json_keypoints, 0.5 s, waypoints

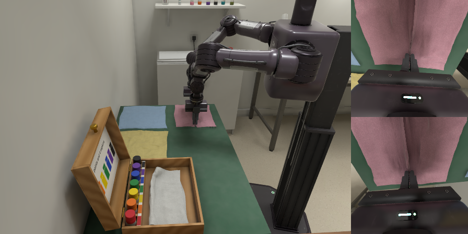R 483 -222 13, 0 0 -100, 97 23 0, 2. L 441 -46 13, 0 0 -100, -97 -23 0, 2. Base. Camera 311 1059 681, 18 -85 -50, -98 -21 1
{"right": {"points": [482.8, -221.8, 133.1, 472.3, -224.3, 13.1, 493.7, -219.2, 13.2]}, "left": {"points": [440.8, -46.5, 133.2, 430.6, -48.9, 13.1, 451.9, -43.8, 13.2]}, "base": [0.0, 0.0, 0.000]}

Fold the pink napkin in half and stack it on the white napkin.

{"right": {"points": [483.2, -222.0, 149.9, 473.5, -224.3, 29.9, 493.1, -219.6, 29.9]}, "left": {"points": [441.6, -45.9, 150.4, 431.6, -47.9, 30.4, 451.9, -43.1, 30.4]}, "base": [0.0, 0.1, 0.000]}
